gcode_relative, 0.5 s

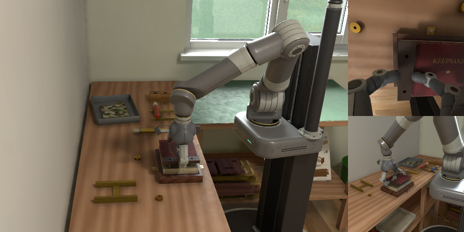R 455 103 83, -3 -8 -100, -19 -98 9, 25, tips 0 -27 157, 30 127 155, 0 22 159, -30 127 155. Base. Camera 918 1412 913, -28 -86 -42, -95 30 3

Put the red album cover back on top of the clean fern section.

G91 G1 X0.3 Y-0.2 Z-7.6 A0.4 B0.1 C0.0 S10.5
